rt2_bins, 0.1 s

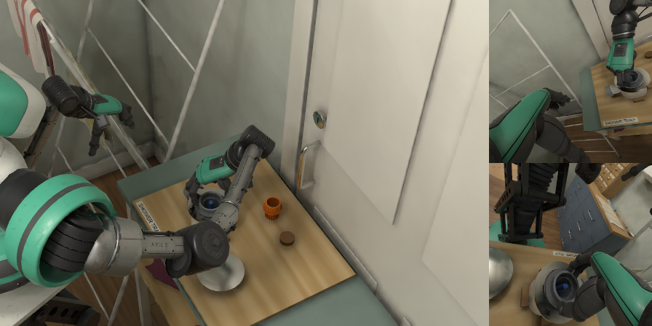R 478 -139 118, 2 0 -100, -58 81 -1, 50, tips 15 14 124, 24 80 125, 6 79 125, -10 42 56, -22 41 51. L 360 57 291, 0 0 -100, -100 0 0, 96, tips 15 12 123, 21 -106 124, 4 -106 125, -13 -107 122, -28 -104 102. Base. Camera -467 -970 1621, 53 41 -74, 64 -77 3

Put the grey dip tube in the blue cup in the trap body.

0 128 128 128 128 128 128 161 128 128 128 128 128 128 128 128 128 128 128 128 128 128 128 128 128 128 128 128 128 0 128 128 128 128 128 128 128 128 128 128 128 128 128 128 128 128 128 128
